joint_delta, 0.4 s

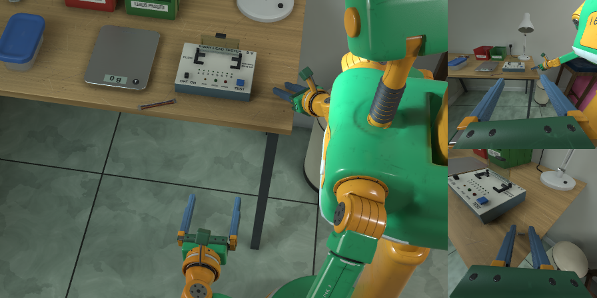R joints -52 22 7 115 -48 -47 -84, 217 -413 26, 53 -66 -54, -77 -64 2, 27. L joints 16 50 -15 95 131 -79 107, 330 93 240, -1 -99 -17, -99 -1 12, 80. Torso joints 781. Camera 259 811 1434, 5 -58 -81, -99 -14 4

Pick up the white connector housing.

R508496495488491504505500
